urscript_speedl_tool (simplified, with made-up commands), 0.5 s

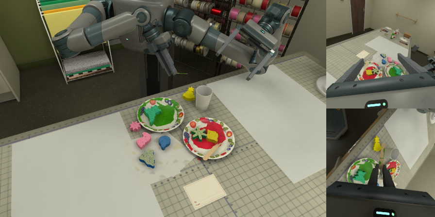R 42 612 809, 47 85 -25, 73 -53 -43, 15. L 258 481 681, -65 42 -64, -76 -38 53, 128. Camera 1710, 0 72 69, 100 -1 0

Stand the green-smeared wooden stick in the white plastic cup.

right: speedl(in_tool([0.018, 0.148, 0.020, -0.16, -0.05, -1.66]), a=5)
right: rq_move(255)
left: speedl(in_tool([0.000, 0.000, 0.000, 0.00, 0.00, 0.00]), a=5)
left: rq_move(0)
